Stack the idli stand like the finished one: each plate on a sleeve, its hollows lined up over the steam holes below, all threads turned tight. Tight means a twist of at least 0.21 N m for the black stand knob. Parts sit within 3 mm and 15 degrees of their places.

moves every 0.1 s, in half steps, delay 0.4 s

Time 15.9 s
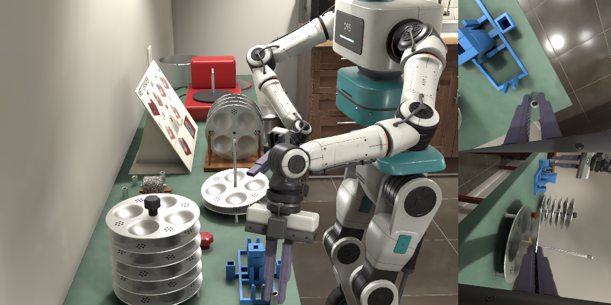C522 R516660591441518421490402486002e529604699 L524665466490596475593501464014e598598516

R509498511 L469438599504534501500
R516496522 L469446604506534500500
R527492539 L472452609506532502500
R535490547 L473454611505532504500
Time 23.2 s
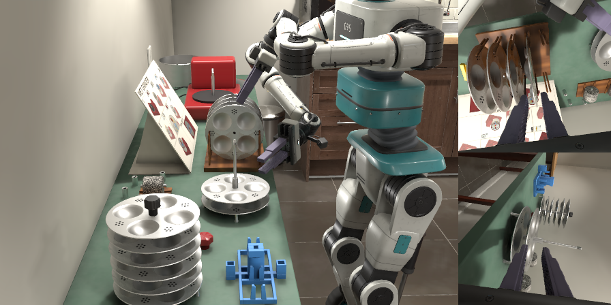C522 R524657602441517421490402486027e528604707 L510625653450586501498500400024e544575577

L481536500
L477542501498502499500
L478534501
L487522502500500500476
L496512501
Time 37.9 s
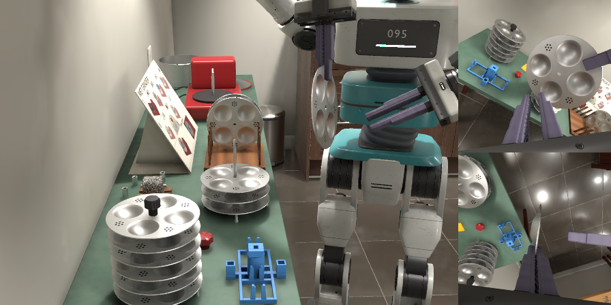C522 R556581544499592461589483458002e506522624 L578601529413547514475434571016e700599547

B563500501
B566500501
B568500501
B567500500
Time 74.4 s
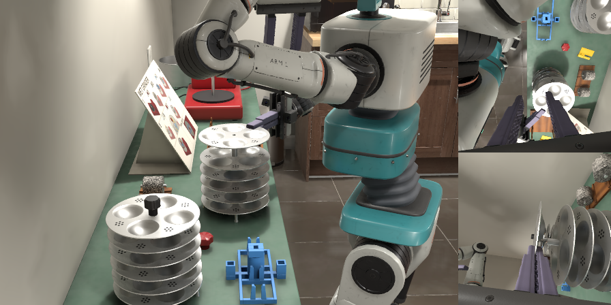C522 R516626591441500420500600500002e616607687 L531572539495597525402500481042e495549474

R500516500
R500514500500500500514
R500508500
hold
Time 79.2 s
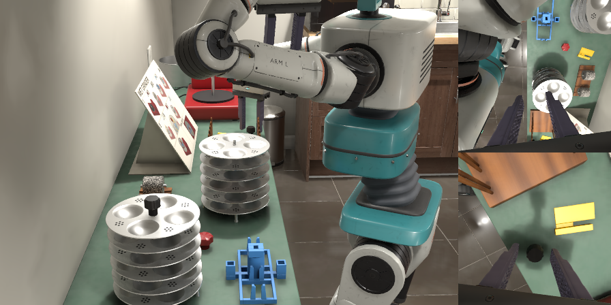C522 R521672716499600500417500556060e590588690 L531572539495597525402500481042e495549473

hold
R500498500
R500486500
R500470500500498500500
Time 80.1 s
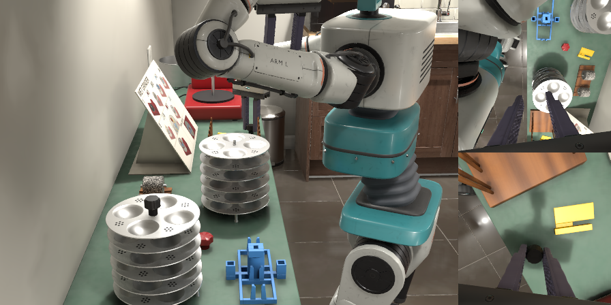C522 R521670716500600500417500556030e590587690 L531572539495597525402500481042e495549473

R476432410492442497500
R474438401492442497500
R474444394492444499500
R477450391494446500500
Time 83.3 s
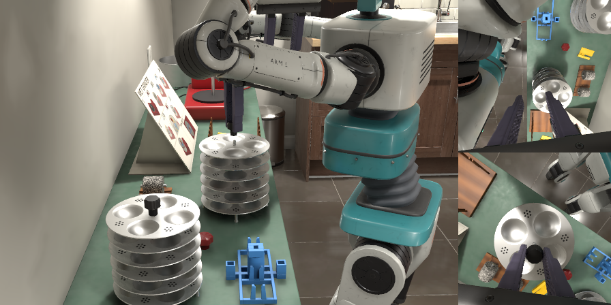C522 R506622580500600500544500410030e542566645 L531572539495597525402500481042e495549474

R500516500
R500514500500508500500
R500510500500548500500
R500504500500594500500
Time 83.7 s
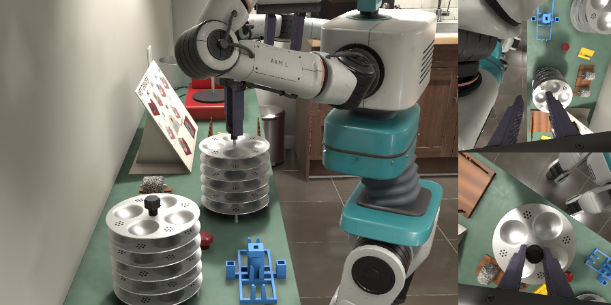C522 R506625581500600500543500410030e542568646 L531572539495597525402500481042e495549474

R498504499501616498500
R498504499500618500500
R498504499500618500500
R498504499500620500500
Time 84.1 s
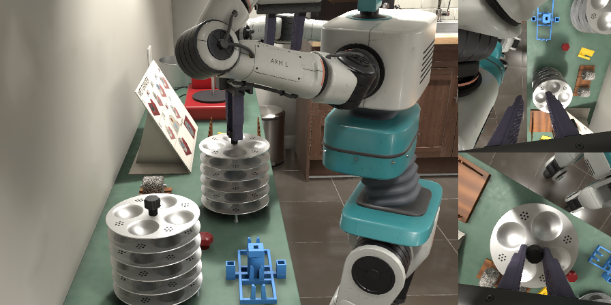C522 R506627581500600500530500405030e542569646 L531572539495597525402500481042e495549474

R498504499500620500500
R498504499500620500500
R498504499500620500500
R497504501500620500500
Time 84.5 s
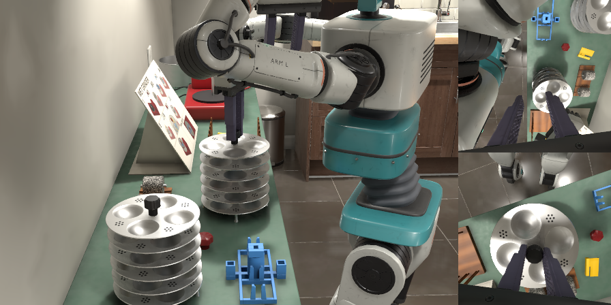C522 R506627580500600500447500415030e542568646 L531572539495597525402500481042e495549474

R497504501500620500500
R497504501500620500500
R497504501500620500500
R497504501500620500500
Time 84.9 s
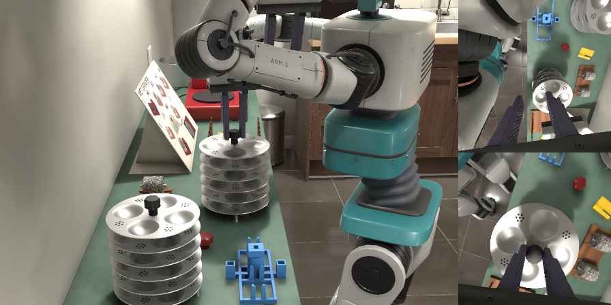C522 R506627580500600500401500488030e542567646 L531572539495597525402500481042e495549474

R497504501500620500500
R497504501500620500500
R499504502500620500500
R499504502500620500500
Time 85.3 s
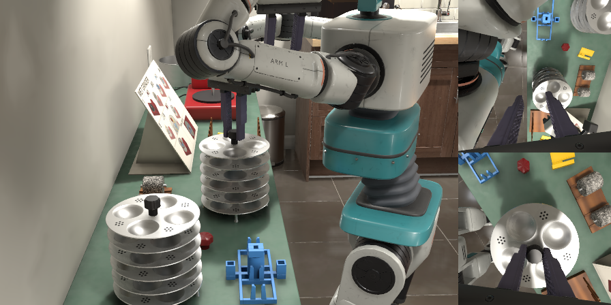C522 R506628580500600500428500569030e542566646 L531572539495597525402500481042e495549474

R499504502500620500500
R499504502500620500500
R499504502500618500500
R499504502500618500500
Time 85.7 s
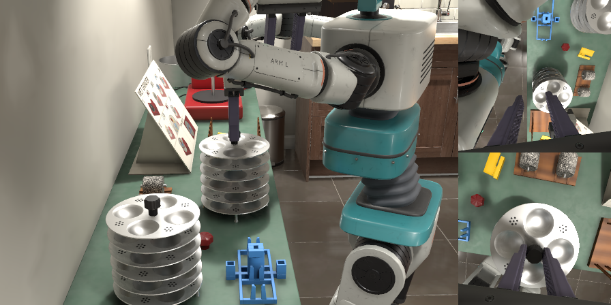C522 R506628581500600500508500600030e542565646 L531572539495597525402500481042e495549474

R500504500500620500500
R500504500500612500500e500498500
R500504500500572500500
hold
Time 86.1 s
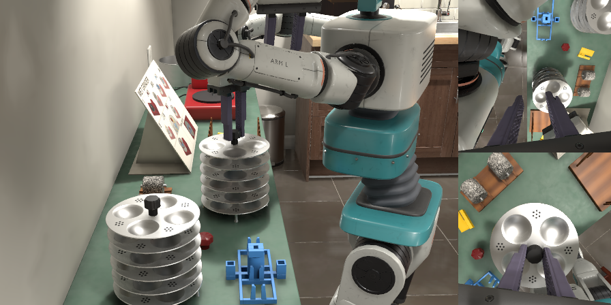C522 R506628581500600500582500558030e542563646 L531572539495597525402500481042e495549474

hold
hold
R499504502500500500513
hold
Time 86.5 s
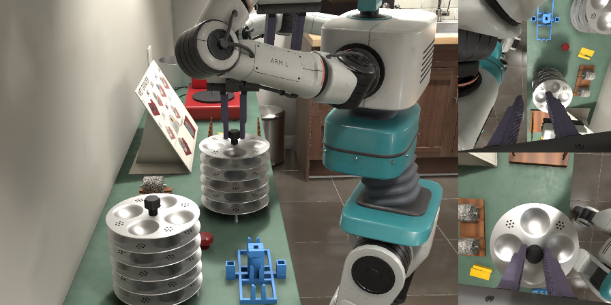C522 R506628581500600500599500488030e542562646 L531572539495597525402500481042e495549474

hold
R498502499
R499500497500474500500
R501502498500428500500
R500502500500396500500
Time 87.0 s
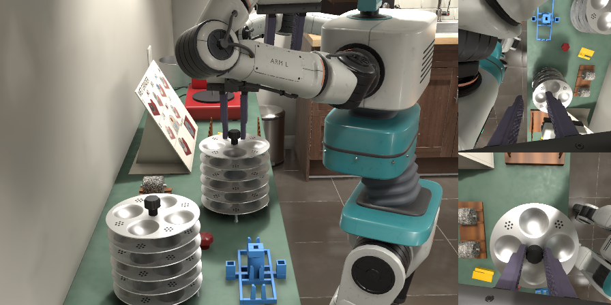C522 R506628581500600500599500486043e542562647 L531572539495597525402500481042e495549474

R499502502500384500500
R498500499499382502500
R498500499499382502500
R500500500500382500500
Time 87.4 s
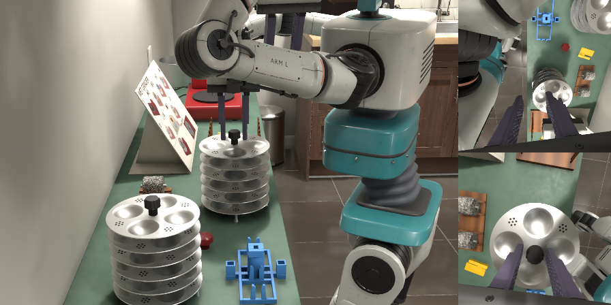C522 R506628581500600500599500511043e542563646 L531572539495597525402500481042e495549474

R500500500500382500500
R501500498500382500500
R501500498500384500500
R500500500500384500500
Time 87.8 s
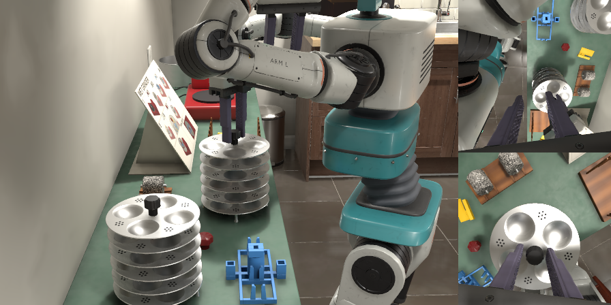C522 R506629581500600500556500583043e542565647 L531572539495597525402500481042e495549474

R500500500500382500500
R500500500500382500500
R500500500500382500500
R500500500500382500500
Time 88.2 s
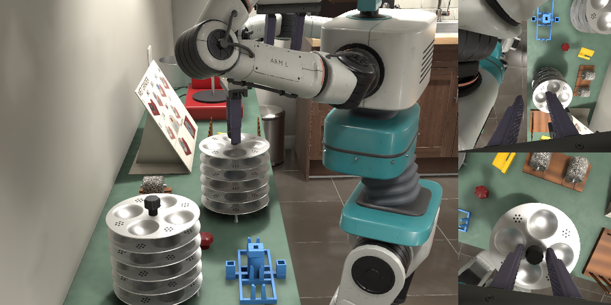C522 R506629580500600500472500596043e542566646 L531572539495597525402500481042e495549474

R501500498500382500500
R501500498500384500500
R502498501500384500500
R501498503500382500500
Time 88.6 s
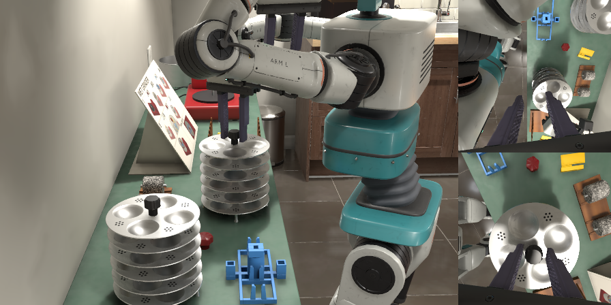C522 R506629581500600500408500539043e542567646 L531572539495597525402500481042e495549474

R499500502500382500500
R500502500500382500500
R500500500500382500500
R500500500500382500500
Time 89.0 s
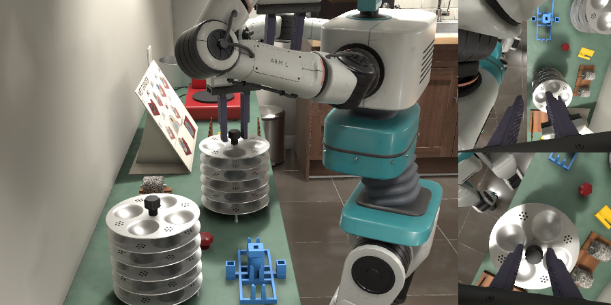C522 R506628580500600500411500454043e542567646 L531572539495597525402500481042e495549474

R500500500500384500500
R500500500500384500500
R500500500500382500500
R500500500502408501460
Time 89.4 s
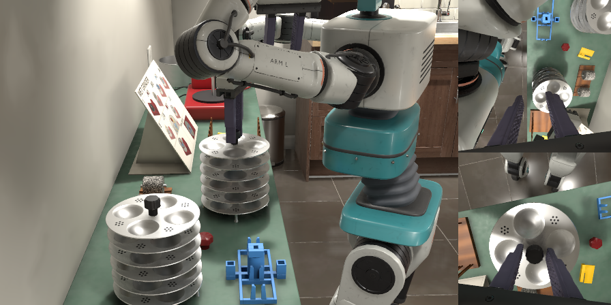C522 R506628581500600500479500402043e542568646 L531572539495597525402500481042e495549474

R500500500502456501460
R500500500500488500460
R498500499500500500469
hold
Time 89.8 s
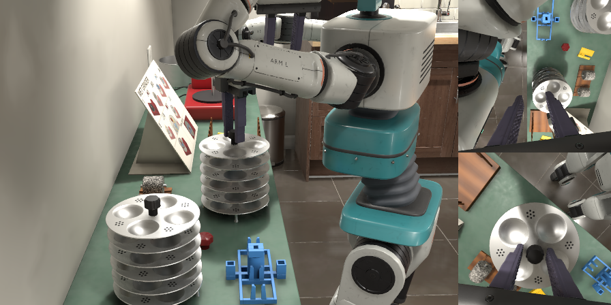C522 R506628581500600500562500421043e542569646 L531572539495597525402500481042e495549474

hold
R498500499500526500500
R498500499500574500500
R498500499500606500500
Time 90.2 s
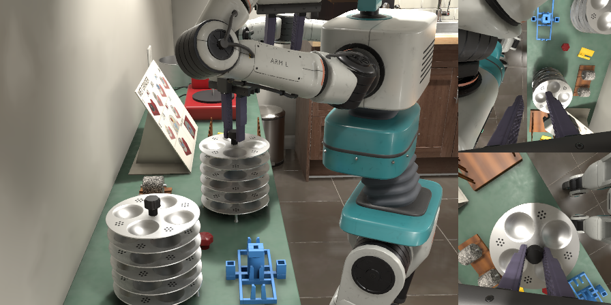C522 R506628581500600500576500435030e542569646 L531572539495597525402500481042e495549474

R498500499500618500500
R498500499500620500500
R497500501500620500500
R497500501499620502500
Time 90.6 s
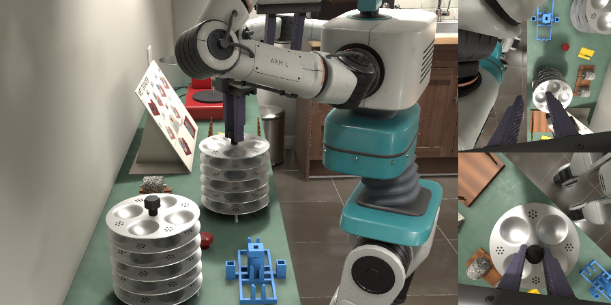C522 R506628581500600500549500413030e542568646 L531572539495597525402500481042e495549474

R497500501499620502500
R497500501500618500500
R497500501500618500500
R497500501499618502500e501502503
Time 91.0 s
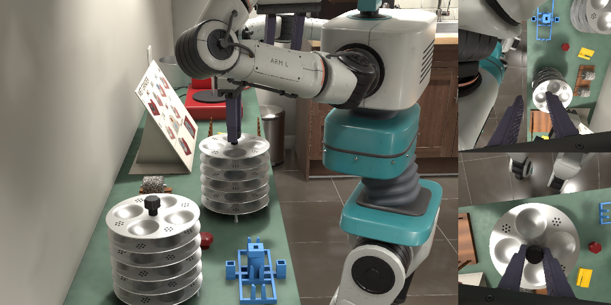C522 R506628581500600500464500407030e542568646 L531572539495597525402500481042e495549474

R497500501500618500500
R497500501500620500500
R500500500500618500500
R499500502500618500500
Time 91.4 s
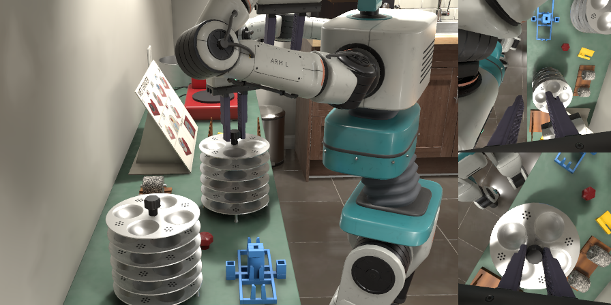C522 R506628580500600500405500468030e542567646 L531572539495597525402500481042e495549474

R499500502500618500500
R499500502500618500500
R499500502500618500500
R499500502500618500500
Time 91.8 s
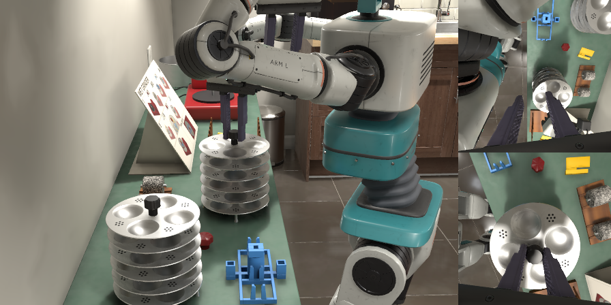C522 R506629580500600500415500553030e542567646 L531572539495597525402500481042e495549474

R499500502500618500500e498502499
R499500502500618500500
R500500500500618500500
R500500500500618500500
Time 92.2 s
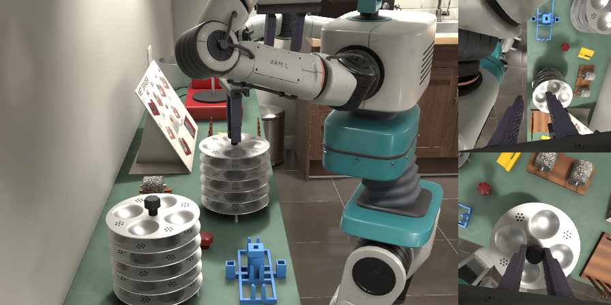C522 R506629580500600500487500599030e542565646 L531572539495597525402500481042e495549474

R500500500500618500500
R500500500500618500500 L500500500
R500500500500616500500
R500500500500590500500
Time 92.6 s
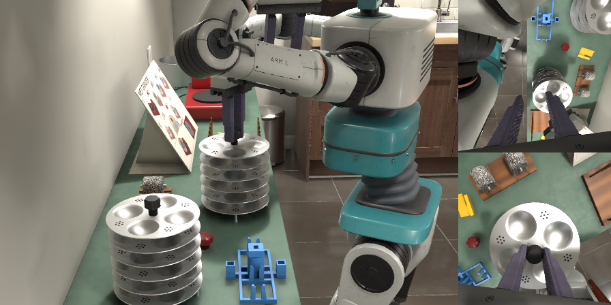C522 R506629581500600500568500573030e542565647 L531572539495597525402500481042e495548473

R500500500500546500500
hold
hold
R500500500500500500513
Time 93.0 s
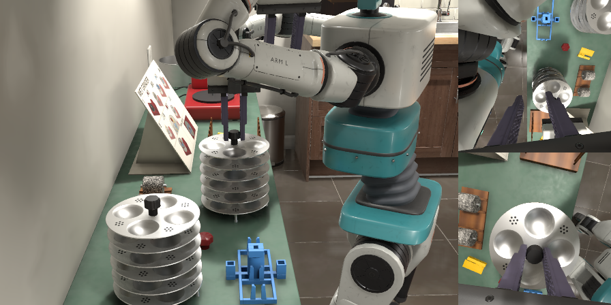C522 R506629581500600500600500497030e542564646 L531572539495597525402500481042e495549473

hold
hold
hold
R500500500500490500500
R500498500500450500500
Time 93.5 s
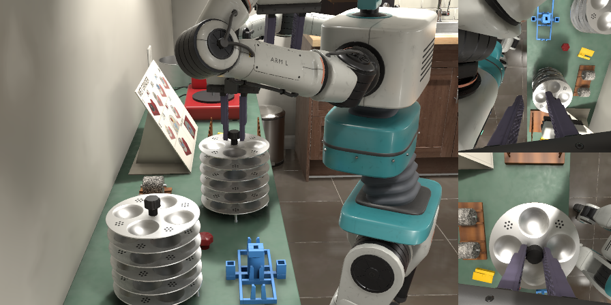C522 R506629581500600500599500485030e542563646 L531572539495597525402500481042e495549473

R500496500500408500500
R500498500500388500500
R500498500500382500500
R500498500500382500500
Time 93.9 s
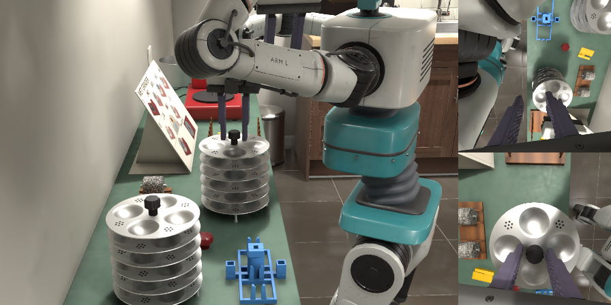C522 R506629581500600500599500488043e542563646 L531572539495597525402500481042e495549473

R500500500500382500500
R500500500500382500500
R498500499500382500500
R500500500500382500500
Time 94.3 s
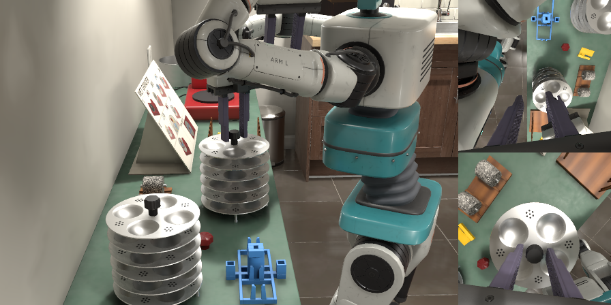C522 R506628581500600500580500560043e542564646 L531572539495597525402500481042e495549473

R500500500500384500500
R500500500500384500500
R500500500500382500500
R500500500500382500500
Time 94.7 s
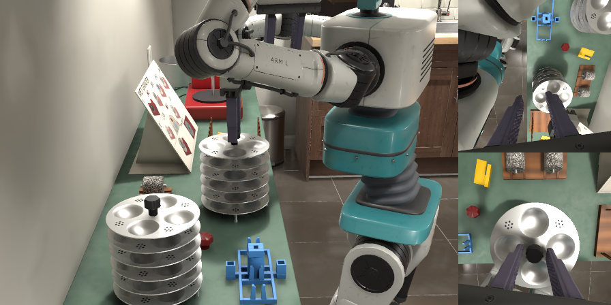C522 R506628581500600500504500600043e542565646 L531572539495597525402500481042e495549473

R500500500500382500500
R500500500500382500500
R500500500500382500500
R500500500500384500500
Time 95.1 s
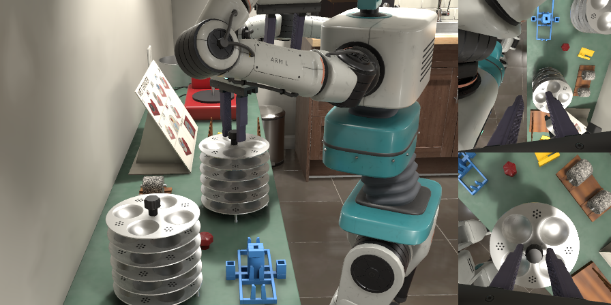C522 R506628581500600500426500567043e542566646 L531572539495597525402500481042e495549473

R500500500500384500500
R500500500500382500500
R500500500500382500500
R500500500500382500500
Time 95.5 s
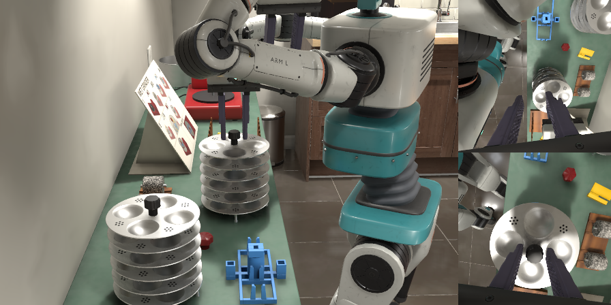C522 R506628581500600500401500485043e542567646 L531572539495597525402500481042e495549473

R500500500500382500500
R500500500500382500500
R500500500500384500500
R500498500502384501500
